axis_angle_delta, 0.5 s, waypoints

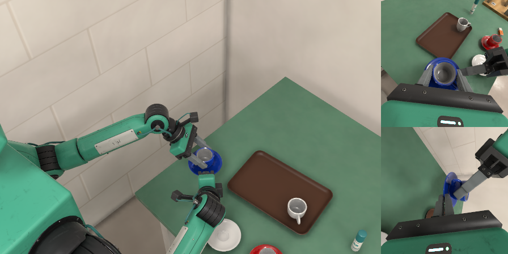R 585 -119 106, 67 56 -50, 38 33 87, 3. L 626 -84 136, 28 -62 -73, -90 -43 1, 57. Camera -41 -619 1326, 48 42 -77, 62 -79 -5

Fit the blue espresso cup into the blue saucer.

right position: 0.0 0.0 0.1; rotation: 0.40 -0.90 -0.16 0.3; gripper: 0.0
left position: -0.2 0.3 0.4; rotation: 0.57 -0.82 -0.02 0.2; gripper: 7.1
